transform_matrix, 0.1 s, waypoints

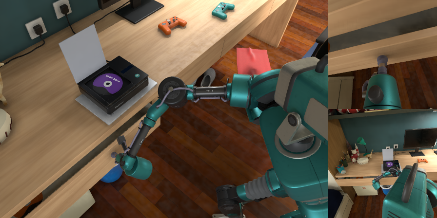R 589 -201 76, 60 -61 -52, -72 -70 0, 40. Camera 438 323 1026, -5 -61 -79, -100 6 2
matrix: 0.365 -0.716 0.595 0.589 -0.373 -0.698 -0.611 -0.201 0.853 0.001 -0.522 0.076; gripper: 0.040

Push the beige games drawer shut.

matrix: 0.301 -0.717 0.628 0.626 -0.310 -0.697 -0.647 -0.240 0.902 0.000 -0.432 0.076
